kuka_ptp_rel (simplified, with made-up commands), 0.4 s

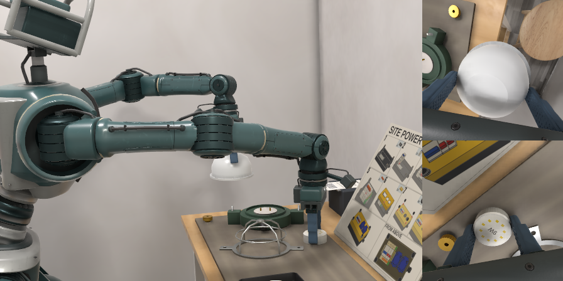R joints 91 27 -108 54 -79 76 59, 606 -240 28, 0 0 -100, -54 -84 0, 53. L joints 98 35 -96 80 106 -82 36, 537 153 141, -2 -21 -98, 13 97 -21, 104. Torso joints 313. Base. Camera -58 -1662 545, 28 94 -18, 95 -29 -5

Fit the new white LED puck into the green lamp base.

R: PTP_REL {A1 1.56, A2 0.54, A3 0.28, A4 1.26, A5 0.21, A6 1.35, A7 0.62}
R: GRIP(39.9)
L: PTP_REL {A1 0.02, A2 0.09, A3 0.01, A4 0.14, A5 -0.01, A6 0.02, A7 0.05}
L: GRIP(93.6)
